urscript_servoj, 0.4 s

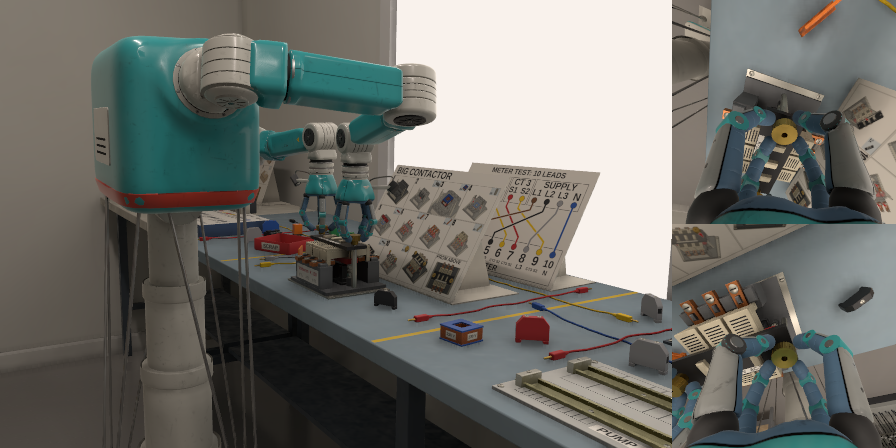R joints 82 29 -88 99 83 -74 -121, 391 -47 130, 0 0 -100, -88 -48 0, 32, tips 0 -22 122, 23 0 123, 0 23 123, -23 0 123. L joints 57 33 -62 109 -115 98 147, 382 105 130, 1 0 -100, 38 92 0, 31, tips 0 22 123, 22 0 122, 0 -22 123, -22 0 123. Torso joints 544. Base. Camera -297 -1329 381, 44 88 -15, 89 -45 0
servoj([1.4299, 0.4992, -1.5378, 1.7329, 1.4422, -1.2995, -2.1129]) # right
rq_move(191) # right
set_thumb([0.000, -0.022, 0.122]) # right
set_index([0.023, 0.000, 0.123]) # right
set_middle([0.000, 0.023, 0.123]) # right
set_ring([-0.023, 0.000, 0.123]) # right
servoj([0.9895, 0.5687, -1.0778, 1.8946, -2.0037, 1.7096, 2.5669]) # left
rq_move(192) # left
set_thumb([0.000, 0.022, 0.123]) # left
set_index([0.022, 0.000, 0.122]) # left
set_middle([0.000, -0.022, 0.123]) # left
set_ring([-0.022, 0.000, 0.123]) # left
set_torso([0.544])
set_base([0.000, 0.000, 0.0000])

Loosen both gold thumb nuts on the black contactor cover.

servoj([1.3813, 0.4965, -1.4823, 1.7278, 1.4089, -1.3490, -1.2353]) # right
rq_move(189) # right
set_thumb([0.000, -0.023, 0.123]) # right
servoj([1.0813, 0.6130, -1.1891, 1.9006, -1.9377, 1.6055, 1.7205]) # left
set_index([0.022, 0.000, 0.123]) # left
set_base([0.000, 0.000, -0.0001])
